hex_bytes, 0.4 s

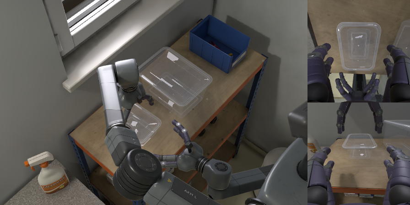R 2 1376 755, -76 20 62, 63 -1 77, 151, tips 22 -88 176, 22 87 176, -22 87 176, -22 -87 176. L -115 1330 857, 0 100 0, 65 0 76, 151, tips 22 88 176, 22 -88 176, -22 -88 176, -22 88 176. Camera 2441, -2 83 56, 100 2 0

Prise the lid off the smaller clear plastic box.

7788139177CE7F281F000800800800800800800800800800800800800800800800800800800000800800800800800800800800800800800800
